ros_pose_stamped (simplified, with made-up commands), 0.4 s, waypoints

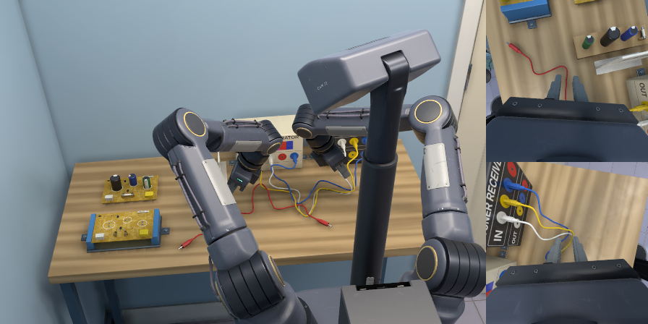R 556 -90 104, 14 -48 -87, -96 -27 0, 22. L 534 231 80, 15 47 -87, 95 -30 0, 22. Base. Camera -735 232 1165, 79 -3 -61, -7 -100 -4
right_pose: {position: {x: 0.5563, y: -0.0902, z: 0.1042}, orientation: {x: 0.771, y: -0.582, z: 0.206, w: 0.154}}
right_gripper: {position: 0.0219}
left_pose: {position: {x: 0.5343, y: 0.2306, z: 0.0804}, orientation: {x: -0.779, y: -0.574, z: -0.205, w: 0.149}}
left_gripper: {position: 0.0220}
base: {forward: 0.0000, left: 0.0000, turn_left: 0.000}

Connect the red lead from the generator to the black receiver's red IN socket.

right_pose: {position: {x: 0.5171, y: -0.0474, z: 0.0824}, orientation: {x: 0.597, y: -0.761, z: 0.156, w: 0.201}}
left_pose: {position: {x: 0.4872, y: 0.2801, z: 0.0703}, orientation: {x: -0.613, y: -0.750, z: -0.158, w: 0.194}}
base: {forward: -0.0001, left: 0.0000, turn_left: 0.000}
